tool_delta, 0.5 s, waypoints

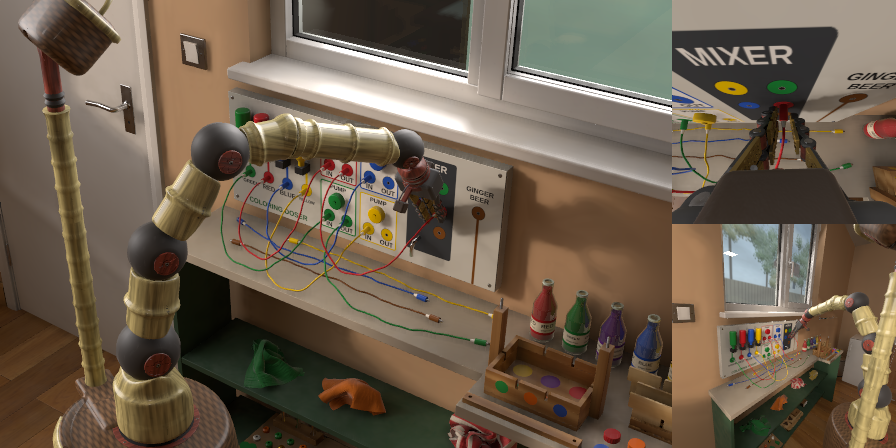R 232 1115 1980, 31 83 47, 84 0 -55, 19. Base. Camera 1346, 0 50 87, 100 0 0

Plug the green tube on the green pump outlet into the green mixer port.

R466527444491494515500 B500500500
